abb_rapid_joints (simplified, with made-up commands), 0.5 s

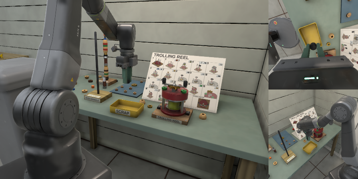R joints -27 30 88 -1 61 -69, 507 151 161, 0 -1 -100, 99 11 0, 24. Torso joints 362. Base. Camera -113 -454 417, 70 63 -33, 67 -74 2
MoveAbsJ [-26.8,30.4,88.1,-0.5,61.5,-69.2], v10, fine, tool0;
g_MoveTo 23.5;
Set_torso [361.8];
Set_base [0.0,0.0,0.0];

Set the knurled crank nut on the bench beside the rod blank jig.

MoveAbsJ [-40.9,34.3,89.7,-0.1,55.9,-20.7], v300, fine, tool0;
g_MoveTo 0.5;
